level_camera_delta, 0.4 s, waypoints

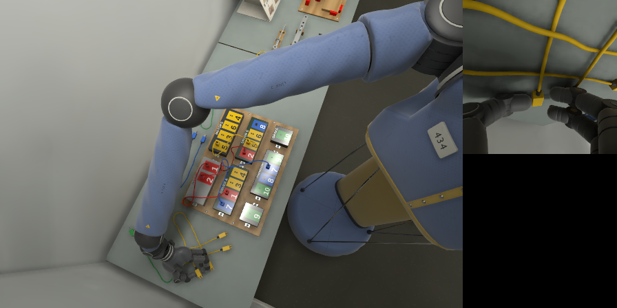R -185 1145 -96, 49 78 -39, 79 -20 58, 23, tips 0 -23 159, 15 23 159, -15 22 160. Base. Camera 2005, -5 95 32, 100 5 0

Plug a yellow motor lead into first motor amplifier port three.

R500503501500501500487t500507500i500495501m500491500 B500500500
